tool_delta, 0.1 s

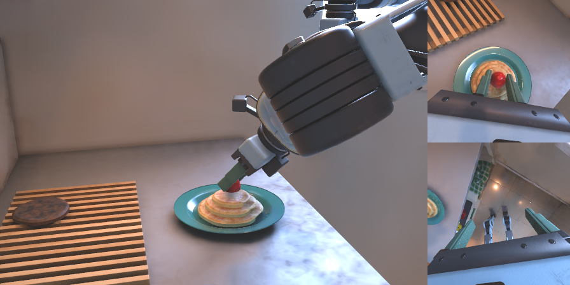R 283 178 1062, 0 100 0, 60 0 80, 110. L 31 333 784, -56 75 36, 55 1 84, 32. Base. Camera 1204, 0 31 95, 100 1 0

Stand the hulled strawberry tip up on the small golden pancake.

R500500500 L493501509500500500499 B500500500
